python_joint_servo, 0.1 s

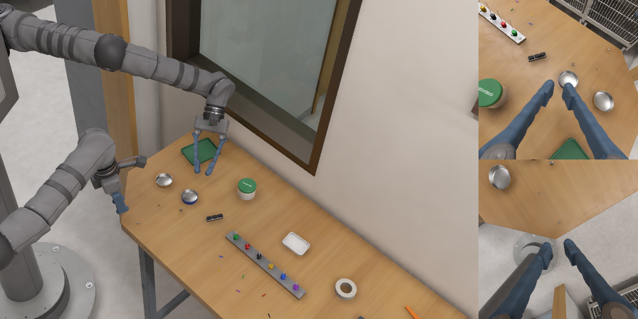R joints 80 35 -80 111 -136 108 4, 499 -87 106, 12 11 -99, 60 -80 -1, 21. L joints 100 -13 139 55 58 102 -160, 683 119 81, 2 -70 -72, -100 -2 -1, 16. Camera 935 -990 1386, -9 67 -74, 97 22 8
right.servo_j([1.394, 0.607, -1.394, 1.941, -2.378, 1.893, 0.062])
right.gripper.move(0.021)
left.servo_j([1.747, -0.228, 2.428, 0.959, 1.015, 1.781, -2.791])
left.gripper.move(0.016)

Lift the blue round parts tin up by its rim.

right.servo_j([1.388, 0.502, -1.490, 1.759, -2.396, 1.929, 0.024])
left.servo_j([1.684, -0.232, 2.379, 0.887, 1.055, 1.811, -2.787])
